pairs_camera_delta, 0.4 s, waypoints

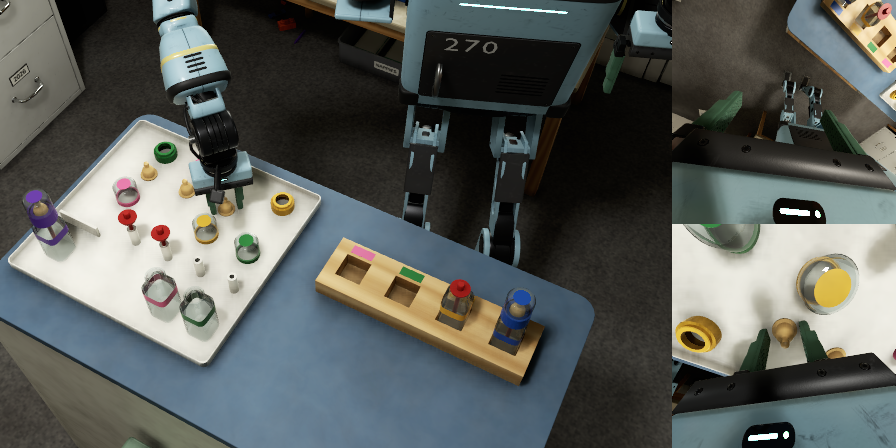R -218 -38 1537, -2 59 81, -96 21 -17, 42. L 474 -207 1174, -1 59 80, -99 -10 7, 110. Base. Camera 2019, 0 -59 -81

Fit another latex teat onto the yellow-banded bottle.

R: position x=+0 y=+0 z=+0 rotation rx=-0.1 ry=+0.0 rz=+0.0 grip=-20 | L: position x=+0 y=+0 z=+0 | base forward=+0 left=+0 turn_left=+0.0
